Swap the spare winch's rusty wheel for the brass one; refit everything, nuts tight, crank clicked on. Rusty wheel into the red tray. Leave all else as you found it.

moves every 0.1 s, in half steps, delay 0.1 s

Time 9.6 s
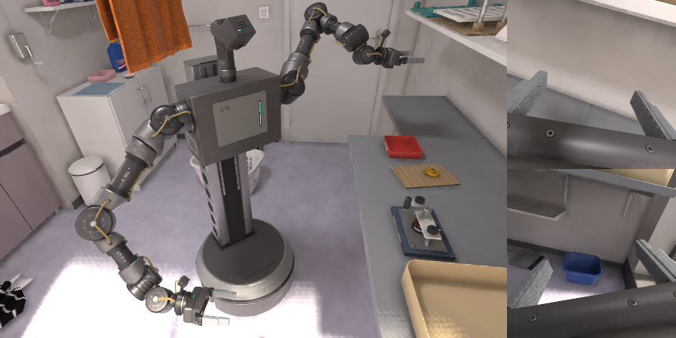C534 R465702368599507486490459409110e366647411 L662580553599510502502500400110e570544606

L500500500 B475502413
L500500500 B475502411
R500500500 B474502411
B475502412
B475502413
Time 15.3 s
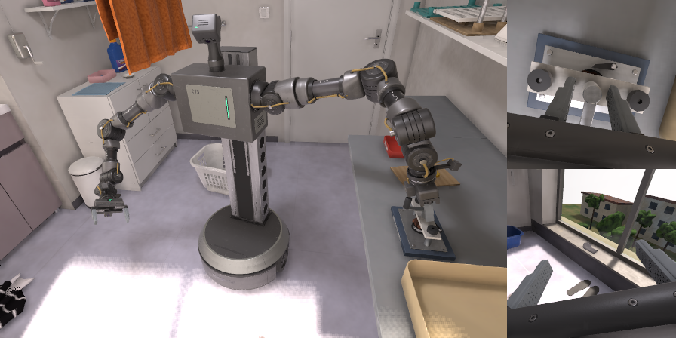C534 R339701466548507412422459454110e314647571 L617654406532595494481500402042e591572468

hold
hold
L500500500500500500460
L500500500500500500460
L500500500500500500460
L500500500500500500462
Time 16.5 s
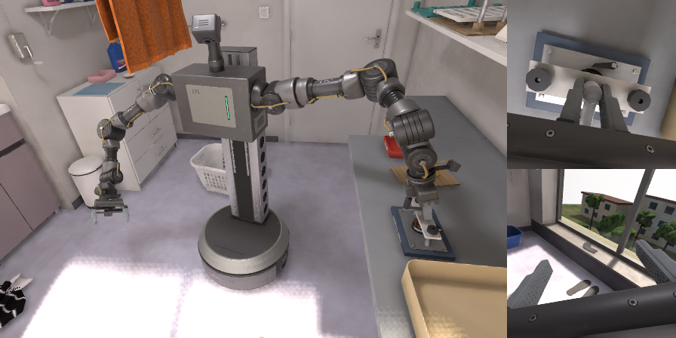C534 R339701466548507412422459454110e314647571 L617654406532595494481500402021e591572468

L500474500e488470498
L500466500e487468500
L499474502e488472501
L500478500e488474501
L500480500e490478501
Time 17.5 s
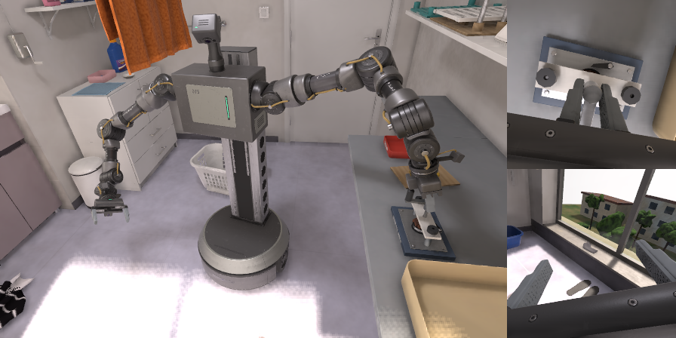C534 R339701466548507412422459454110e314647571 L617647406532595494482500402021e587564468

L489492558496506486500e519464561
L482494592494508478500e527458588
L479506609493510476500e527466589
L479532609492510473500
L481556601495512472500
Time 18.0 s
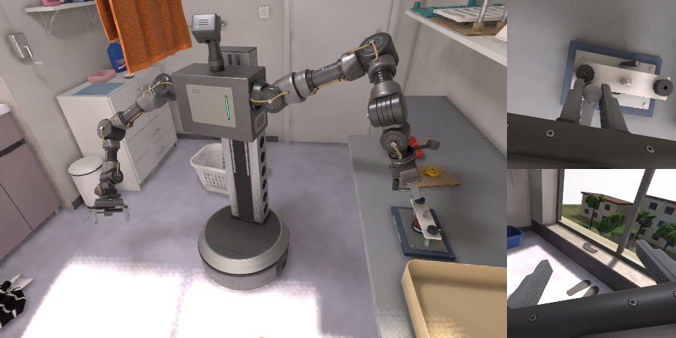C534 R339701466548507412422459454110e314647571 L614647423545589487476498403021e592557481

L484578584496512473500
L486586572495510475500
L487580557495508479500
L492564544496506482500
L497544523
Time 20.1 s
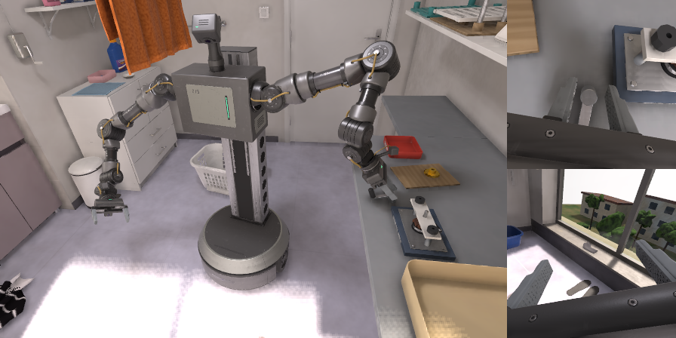C534 R339701466548507412422459454110e314647571 L611664442561576479463504407038e595562483

L508468481566586504500
L507466479568594505500
L507466479564598508500
L508468477559600509500
L508470477556604510500
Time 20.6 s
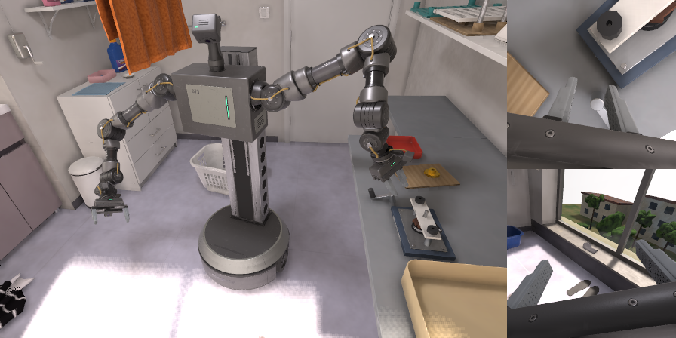C534 R339701466548507412422459454110e314647571 L612656438546587484415538463038e593552491

L509474475551606512500
L512478474546608511500
L514484471540608515500
L514490469537610516500
L515494465532612517500
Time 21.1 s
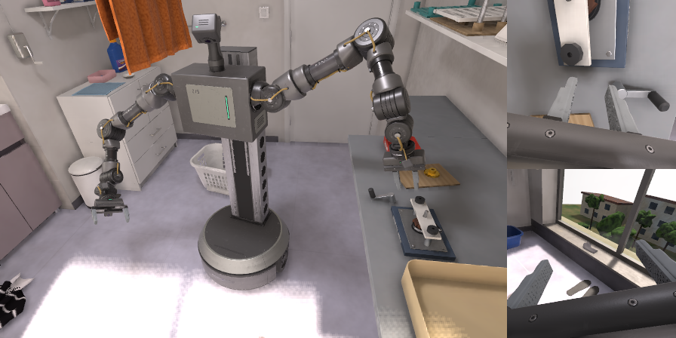C534 R339701466548507412422459454110e314647571 L615650432527596491420527553038e589548489

L515498465527612517500
L515500465522608519500
L515500467517600518500
L513504473511584517500e474512443
L508506481507562513500e476508453
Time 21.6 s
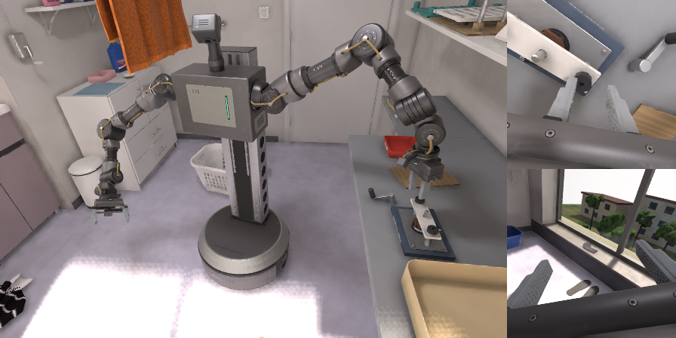C534 R339701466548507412422459454110e314647571 L618650424507600498490503599038e584549476

L504504493503536506500e482502470
hold
hold
hold
hold
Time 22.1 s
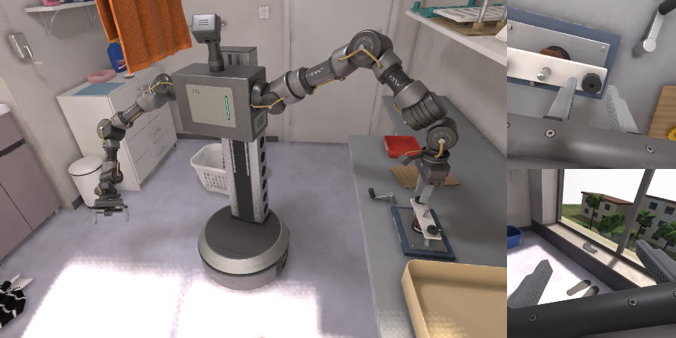C534 R339701466548507412422459454110e314647571 L619650421500600500520500598038e581550470

L500512500
L500522500
L502528501e499512488
L502522501e498508487
L500512500e496504491
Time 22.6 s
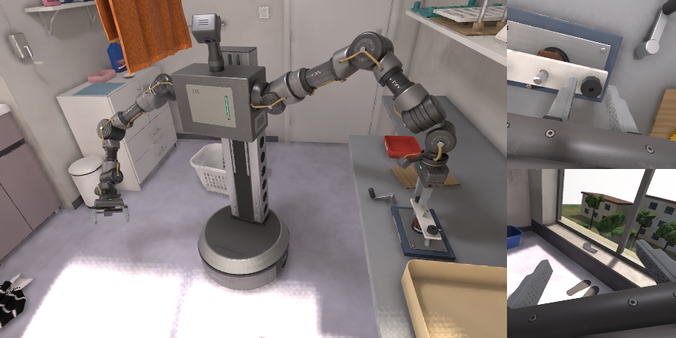C534 R339701466548507412422459454110e314647571 L619654421500600500519500598038e581552469

hold
hold
hold
hold
L500500500499500502462
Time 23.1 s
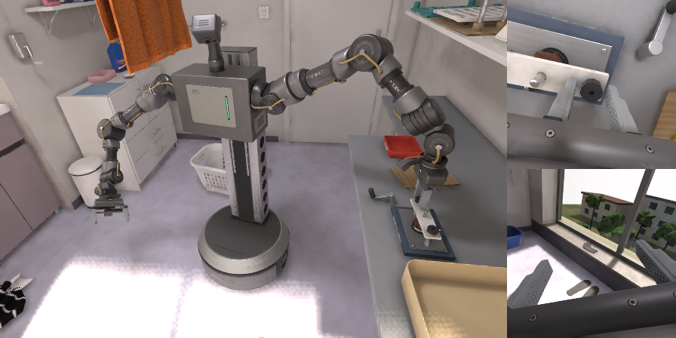C534 R339701466548507412422459454110e314647571 L619655421501600500519500598038e581552468

hold
hold
hold
L500500500500478500500
L500500500500436500500
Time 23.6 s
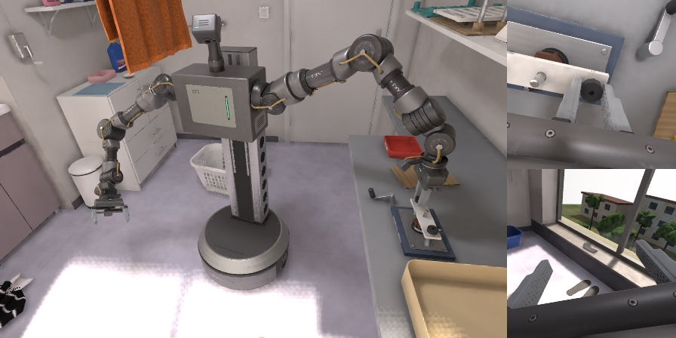C534 R339701466548507412422459454110e314647571 L619655421500600500519500598027e581553468

L500500500500398500500
L500500500500382500500
L500500500500380500500
L500500500500380500500
L500500500500380500500
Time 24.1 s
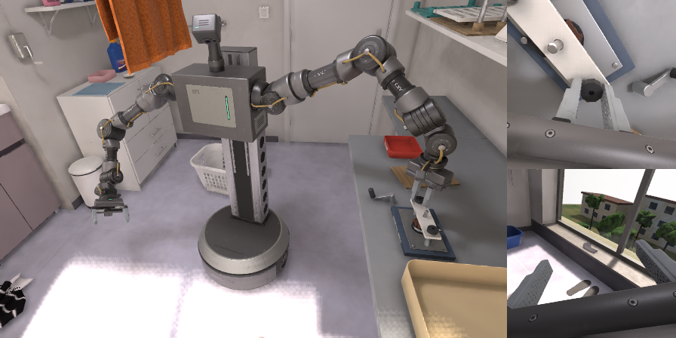C534 R339701466548507412422459454110e314647571 L619655421500600500441500581027e585555471

L500500500500380500500
L500500500500380500500
L500500500500380500500
L500500500500380500500
L500500500500380500500
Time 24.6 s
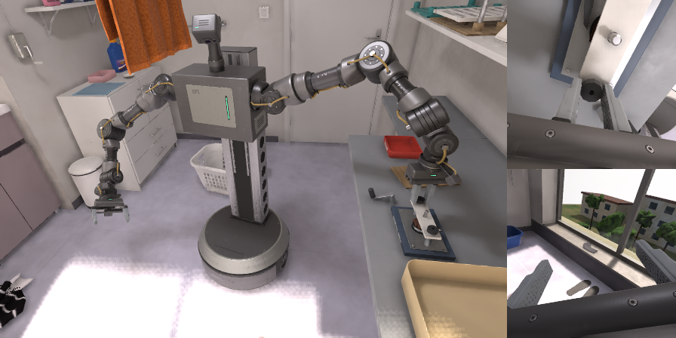C534 R339701466548507412422459454110e314647571 L619655421500600500400500496027e590561475

L500500500500380500500
L500500500500380500500
L500500500500380500500
L500500500500378500500e512524504
L500500500500380500500e505510503
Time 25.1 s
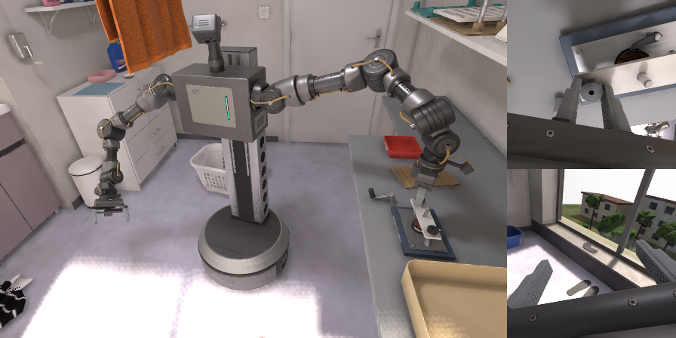C534 R339701466548507412422459454110e314647571 L619655421500600500447500415027e594568476

L500500500500380500500e502504501
L500500500500380500500e501502503
L500500500500378500500e501502503
L500500500500378500500e499498502
L500500500500380500500e499498502
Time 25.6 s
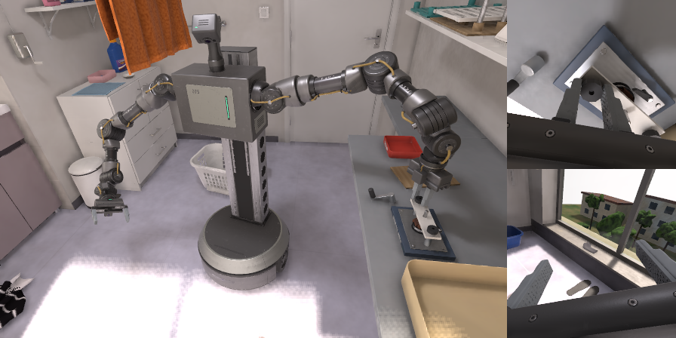C534 R339701466548507412422459454110e314647571 L619655421500600500541500409027e595569476

L500500500500382500500e501500503
L500500500500382500500e501498503
L500500500500380500500e499496502
L500500500500380500500e500500500
L502500501500380500500e502502501
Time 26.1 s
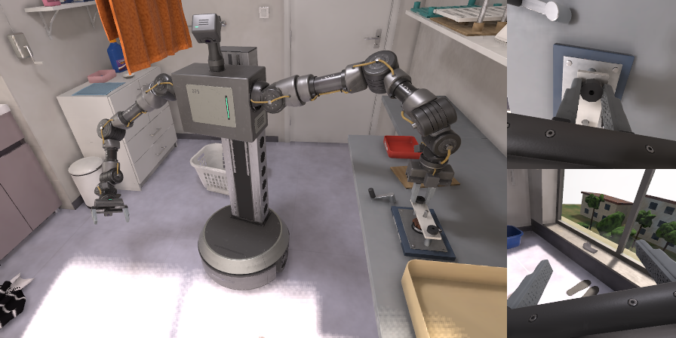C534 R339701466548507412422459454110e314647571 L619655421500600500598500483027e595569476

L502500501500380500500e502502501
L500500500500402500500
L500500500500444500500
hold
hold
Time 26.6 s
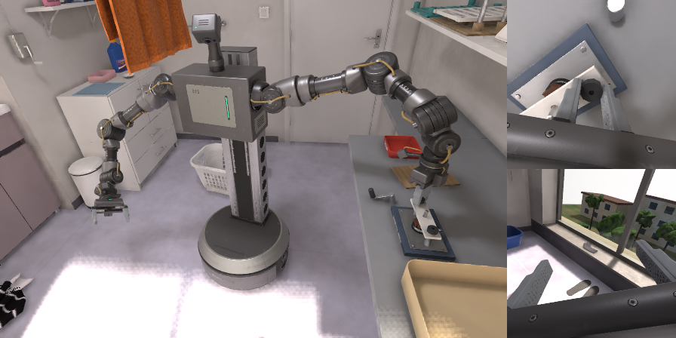C534 R339701466548507412422459454110e314647571 L619655421500600500585500553027e595570477

hold
L500500500500500500510
L500500500500500500508
hold
hold
hold
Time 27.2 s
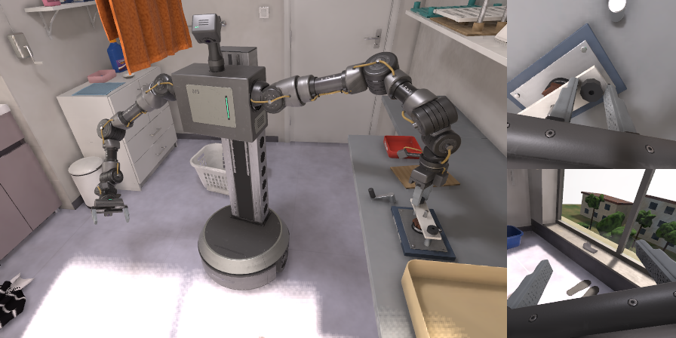C534 R339701466548507412422459454110e314647571 L619655421500600500585500553035e595570477

hold
L500500500500526500500
L500500500500570500500e488476496
L500500500500608500500
L501498503501624498500
L499498502500630500500
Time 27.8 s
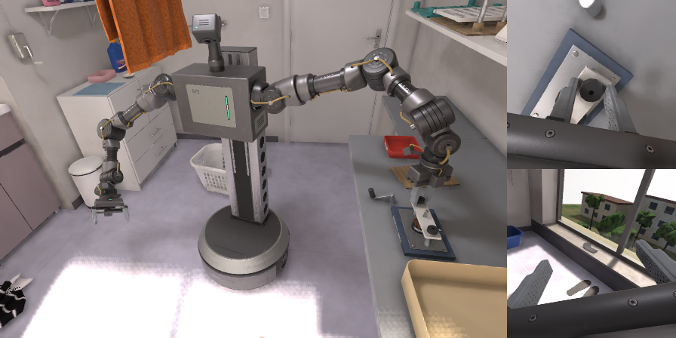C534 R339701466548507412422459454110e314647571 L619655421500600500600500509035e594567476

L500498500500630500500
L500500500500630500500
L500500500500628500500
L500498500500628500500
L500498500500630500500e474468486
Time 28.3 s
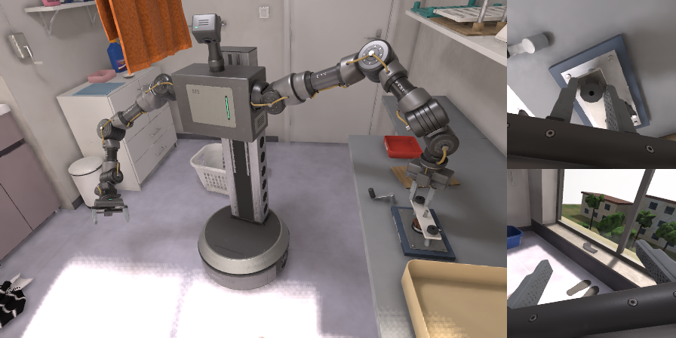C534 R339701466548507412422459454110e314647571 L619655421500600501558501418035e589560474

L500500500499630502500
L500500500499630502500
L500500500499626502500
L502498501498628499500
L500498500498628499500
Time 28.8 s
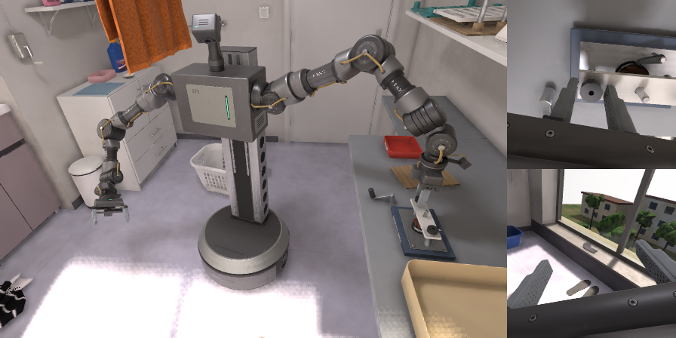C534 R339701466548507412422459454110e314647571 L619655421500600501458500409035e583554470

L500498500498628499500
L500500500500628500500
L500500500500628500500e471494470
L500500500500628500500
L500500500500628500500
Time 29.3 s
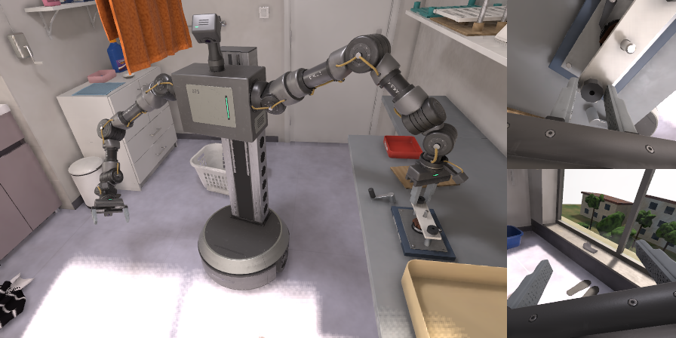C534 R340701466548507412422459454110e314647571 L619655421500600500400500491035e577551464

L500500500500628500500
L500500500500628500500
L500500500499628502500
L500498500499630502500
L500498500500604500500
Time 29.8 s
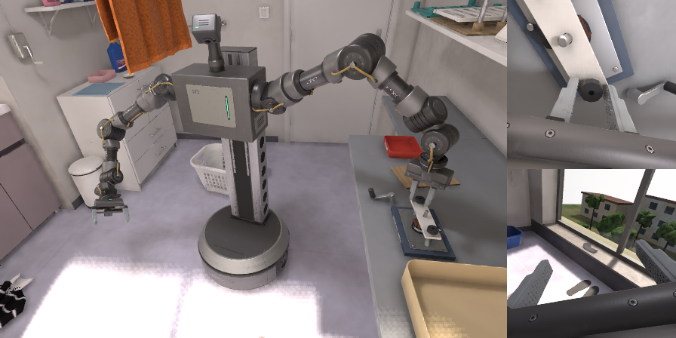C534 R339701466548507412422459454110e314647571 L619655421500600500443500582035e571551458

L500500500500558500500
hold
hold
hold
L500500500500500500465
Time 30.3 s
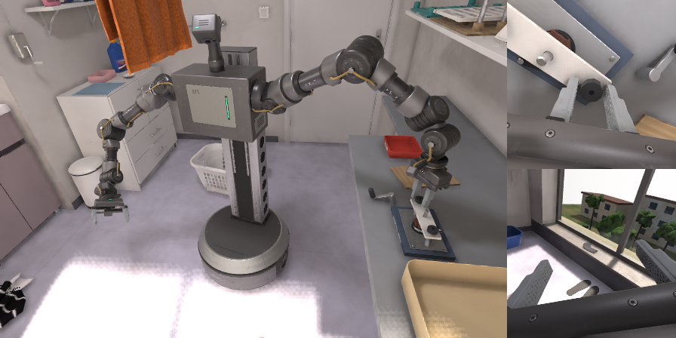C534 R339701466548507412422459454110e314647571 L619655421500600500476500597035e569553455

hold
hold
hold
hold
hold
L500498500500492500500
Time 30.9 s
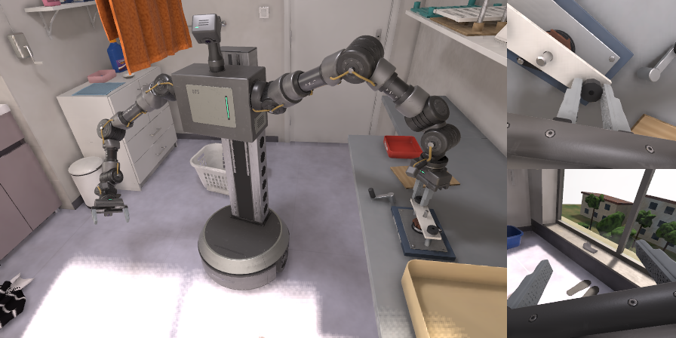C534 R339701466548507412422459454110e314647571 L619655421500600500476500597025e569553455

L500498500500452500500
L500498500500408500500
L500498500500380500500
L500498500500372500500
L500498500500372500500
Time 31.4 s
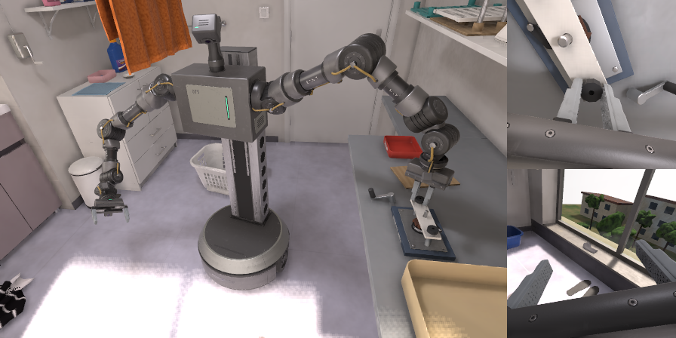C534 R339701466548507412422459454110e314647571 L619655421500600500427500568025e571551458

L500498500500372500500
L500498500500372500500
L500498500500370500500
L500498500500372500500e521504520
L500498500500372500500
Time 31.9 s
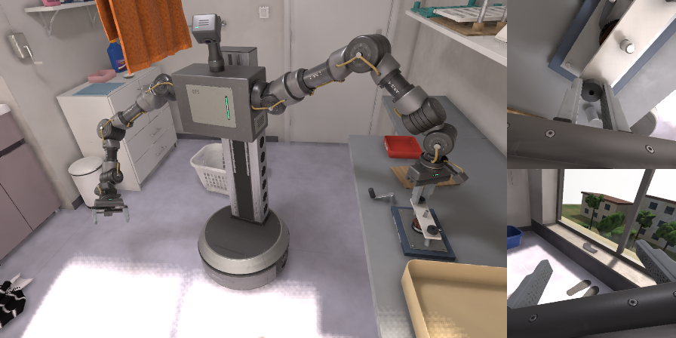C534 R339701466548507412422459454110e314647571 L619655421500600500405500470025e577551465

L500498500500372500500
L500498500501372498500
L502498501501372498500
L502498501500372500500
L500498500500372500500
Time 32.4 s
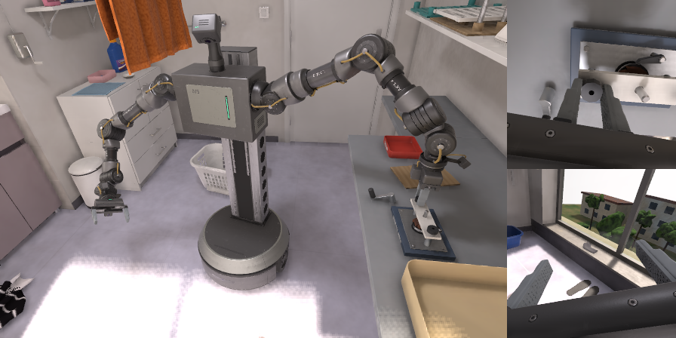C534 R339701466548507412422459454110e314647571 L619655421500600500478500403025e583553470

L500500500500370500500
L500500500500370500500
L500498500500372500500
L500498500500372500500e519526510
L500498500500372500500
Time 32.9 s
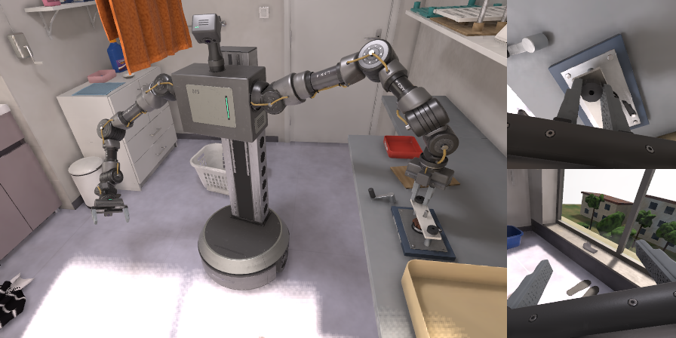C534 R339701466548507412422459454110e314647571 L619655421500600500573500432025e589560474

L500498500500372500500
L500500500500372500500
L500500500500372500500
L500500500500380500500
L500500500500418500500
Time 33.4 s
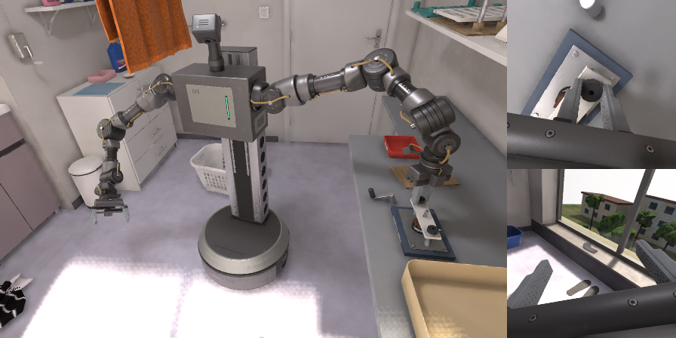C534 R339701466548507412422459454110e314647571 L619655421500600500596500529025e594567476

hold
hold
hold
L500500500500500500510
hold
hold
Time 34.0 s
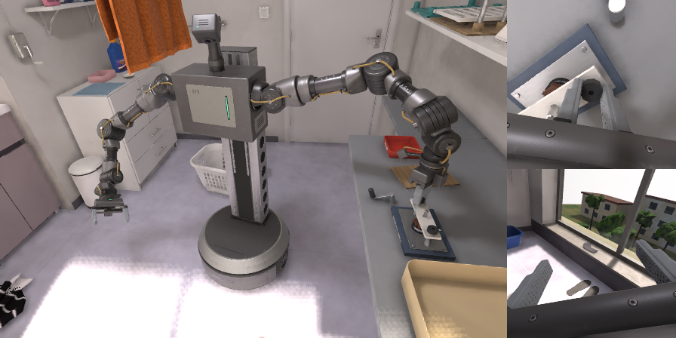C534 R339701466548507412422459454110e314647571 L619655421500600500585500553025e595570477

hold
L500498500500508500500
L500498500500548500500e491480500
L499500502500592500500
L499500502500620500500
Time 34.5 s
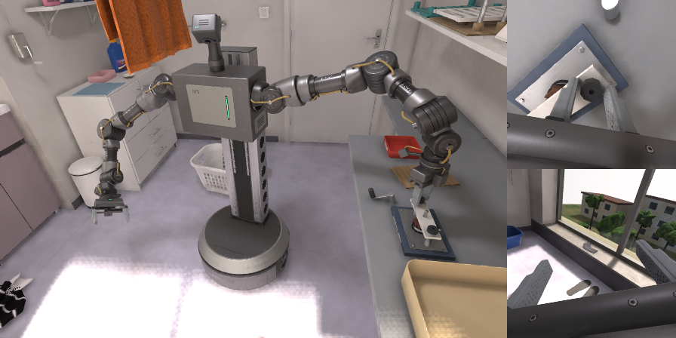C534 R340701466548507412422459454110e314647571 L619655421500600500593500537035e595569476

L500498500500626500500
L502498501500628500500
L502500501500628500500
L500500500500628500500
L500500500498630499500e475466487
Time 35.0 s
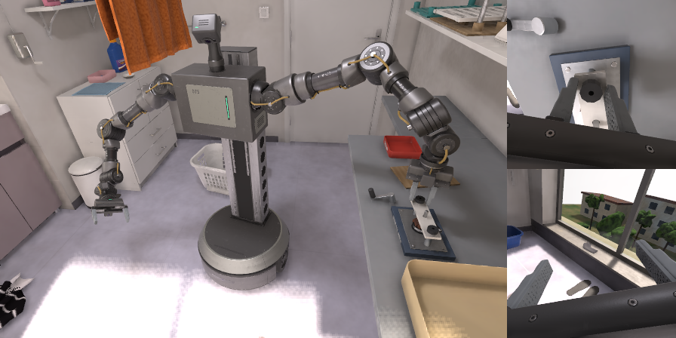C534 R339701466548507412422459454110e314647571 L619655421500600501580500440035e591562475

L500500500500630500500
L500498500500628500500
L500498500500626500500
L500500500499628502500
L500500500499630502500
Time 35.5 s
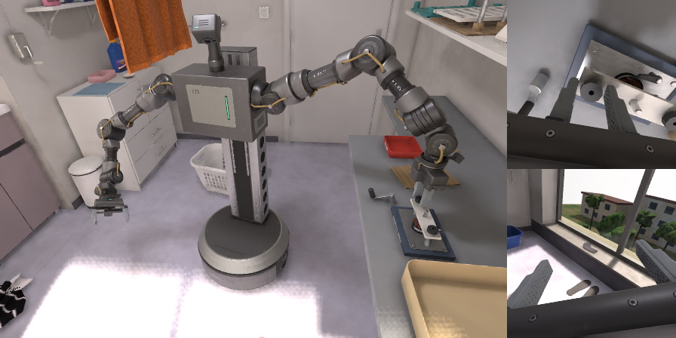C534 R339701466548507412422459454110e314647571 L619655421500600500488500401035e585555471

L499500502500630500500
L500498500498628499500
L500498500500628500500
L500498500500628500500
L500500500500628500500
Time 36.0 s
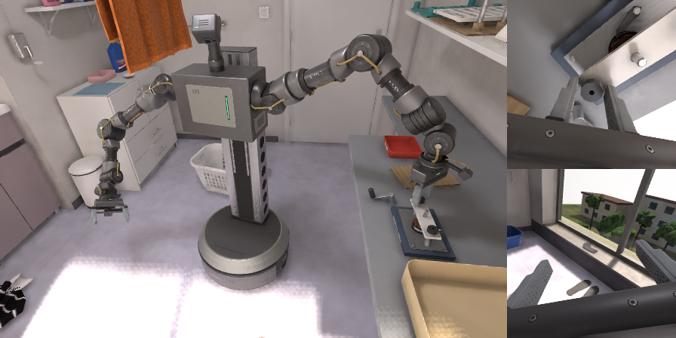C534 R339701466548507412422459454110e314647571 L619655421500600500408500461035e579551466

L500500500499628502500
L500500500499628502500
L500500500500630500500
L500500500500628500500e472506467
L499500502500628500500
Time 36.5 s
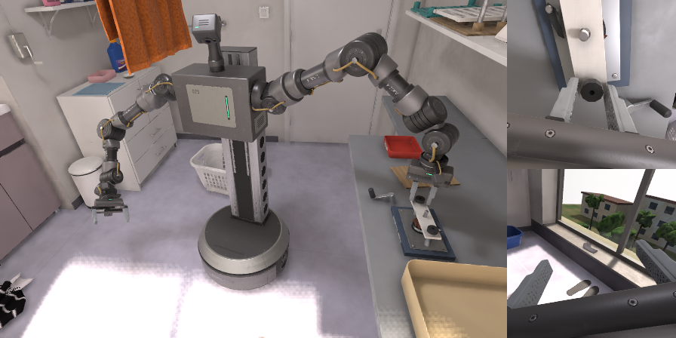C534 R339701466548507412422459454110e314647571 L619655421500600500420500560035e573551460

L500500500500620500500
L500500500500580500500
L502500501500538500500
hold
hold
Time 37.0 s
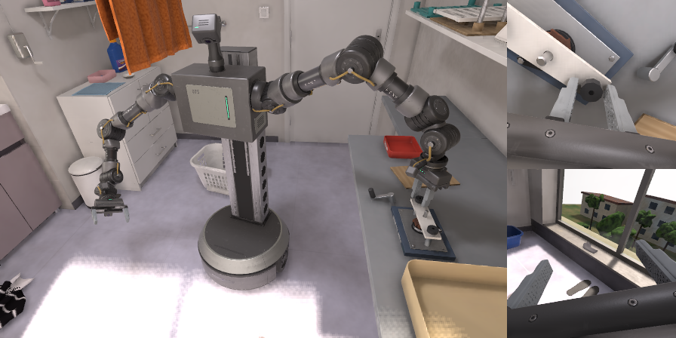C534 R339701466548507412422459454110e314647571 L619655421500600500476500597035e569552455

hold
L500500500500498500465
hold
hold
hold
hold
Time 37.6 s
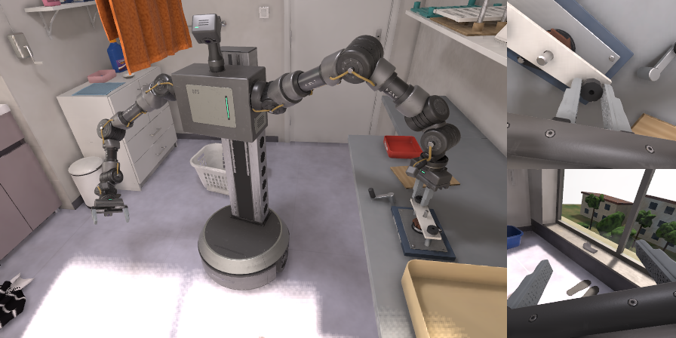C534 R339701466548507412422459454110e314647571 L619655421500600500476500597027e569552455

hold
L500500500500474500500
L500500500500430500500
L500500500500392500500
L500500500500376500500
L500500500500372500500
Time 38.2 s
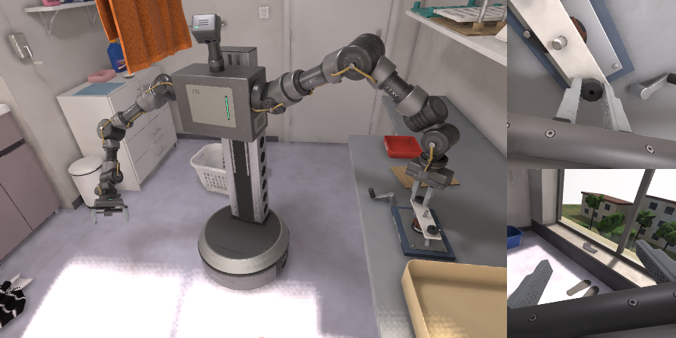C534 R339701466548507412422459454110e314647571 L619655421500600500434500575027e571552457

L500500500500370500500
L500500500500372500500
L500500500500372500500
L500500500498372499500
L500500500498372499500
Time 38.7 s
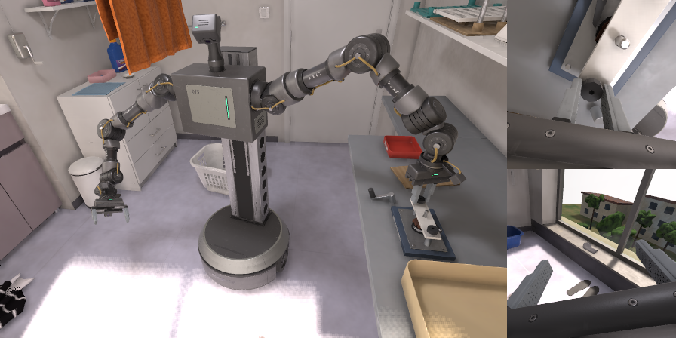C534 R339701466548507412422459454110e314647571 L619655421500600501402500481027e576551464

L500500500498372499500
L500500500500372500500
L500500500500372500500e523514517
L502500501500372500500
L502500501500372500500
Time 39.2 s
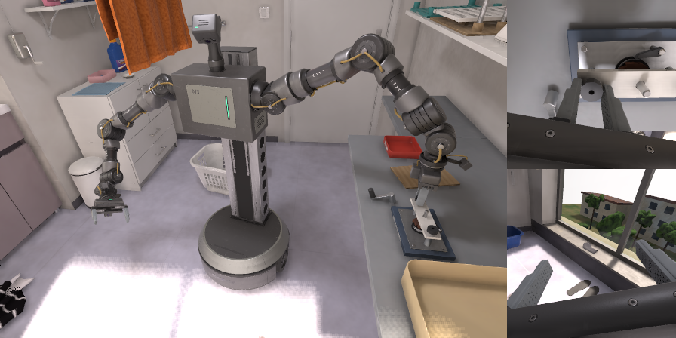C534 R339701466548507412422459454110e314647571 L619655421500600500468500405027e583553470

L502500501500370500500
L502500501500372500500
L502500501500372500500
L502500501500372500500
L502500501500372500500
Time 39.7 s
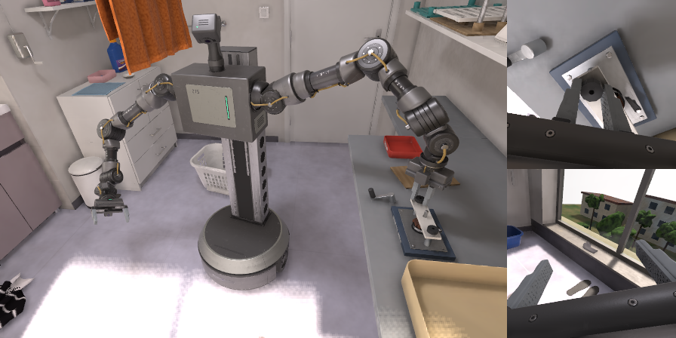C534 R339701466548507412422459454110e314647571 L619655421500600500566500425027e589559474

L502500501500370500500e518528510
L502500501500370500500
L502500501500370500500
L501500503500372500500
L499500502500396500500
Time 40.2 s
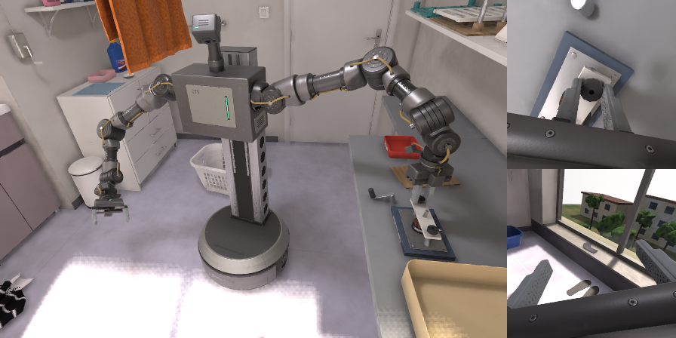C534 R339701466548507412422459454110e314647571 L619654421500600500598500520027e593566476

L499500502500442500500
hold
hold
hold
L499500502500500500510
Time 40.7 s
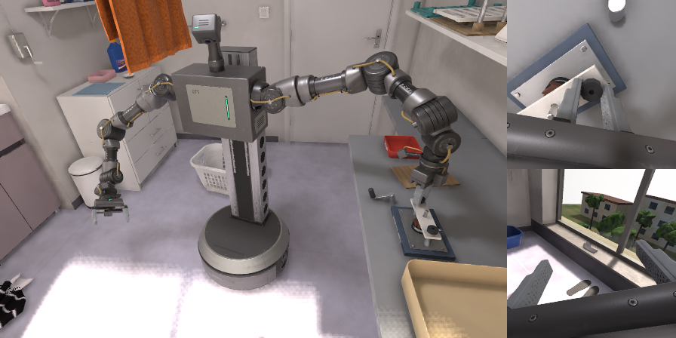C534 R339701466548507412422459454110e314647571 L619654421500600500585500553027e595570477

L499500502500500500508
hold
hold
L501500498500526500500
L500500500500570500500
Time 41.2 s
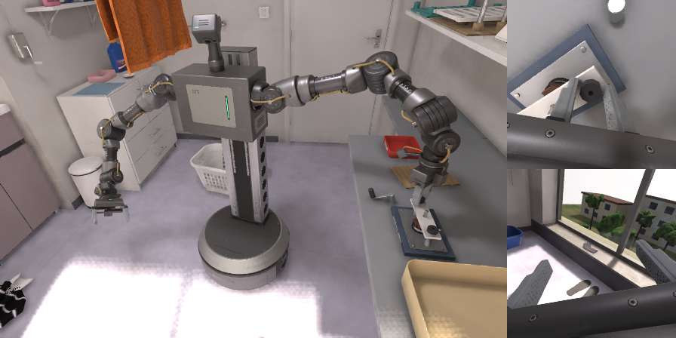C534 R339701466548507412422459454110e314647571 L619654422500600500585500553035e595570477

L500500500500610500500e484468491
L500498500500626500500
L500498500500628500500
L500498500500630500500
L500500500500630500500
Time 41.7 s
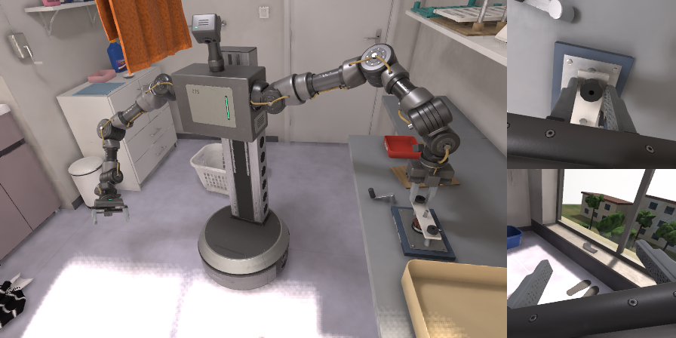C534 R339701466548507412422459454110e314647571 L619654421500600500595500468035e592564475

L499500502500630500500
L500500500500628500500
L500498500500628500500e473470483
L500500500500628500500
L500498500500628500500
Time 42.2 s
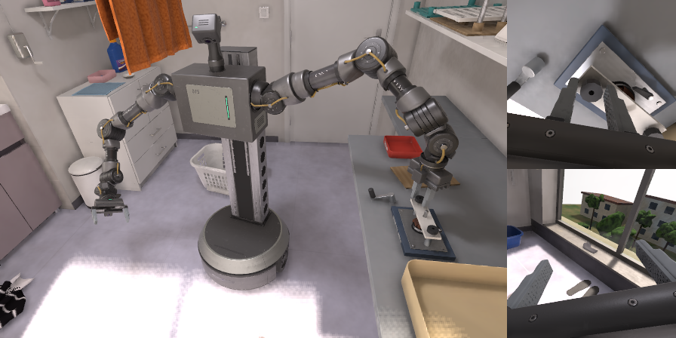C534 R339701466548507412422459454110e314647571 L619655421500600500519500402035e587557472

L500500500499630502500
L502500501499628502500
L500500500500628500500
L500500500498628499500
L500498500498628499500
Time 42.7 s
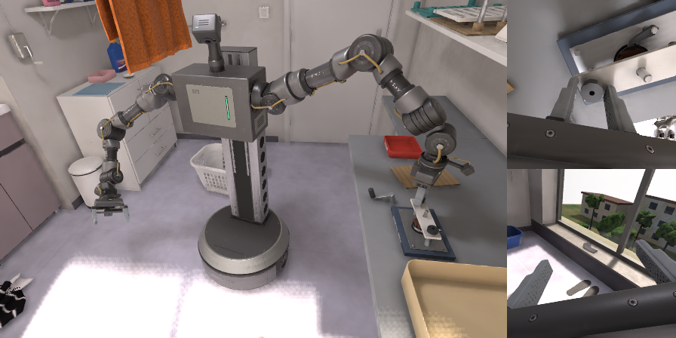C534 R340701466548507412422459454110e314647571 L619655421500600501424500435035e581552468

L500500500500628500500
L500498500500630500500
L500500500500628500500
L500500500499628502500e473500470
L502500501500628500500
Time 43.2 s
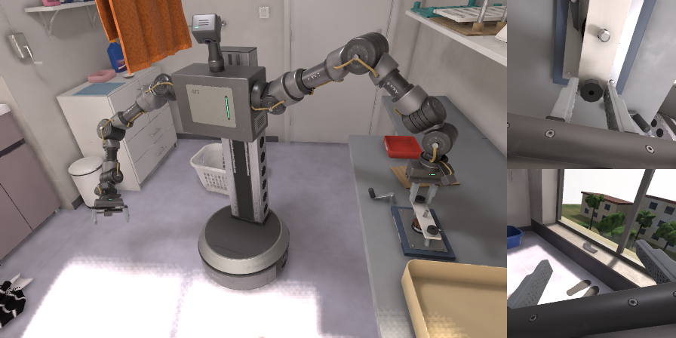C534 R339701466548507412422459454110e314647571 L619655421500600500406500533035e575550462

L502500501500628500500
L500500500500628500500
L500498500500602500500
L500500500500558500500
L500500500500520500500
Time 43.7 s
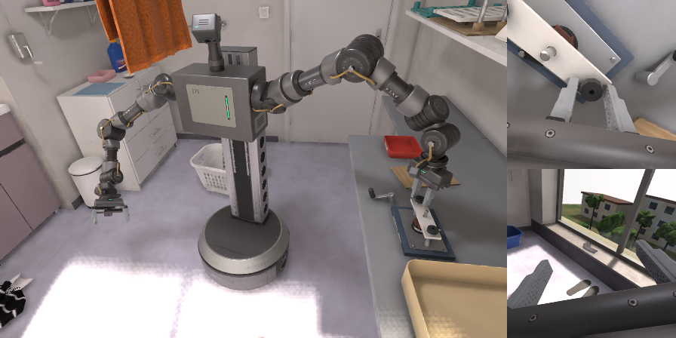C534 R339701466548507412422459454110e314647570 L619654421500600500472500596035e569552455

hold
hold
L499500502500498500465
hold
hold
hold
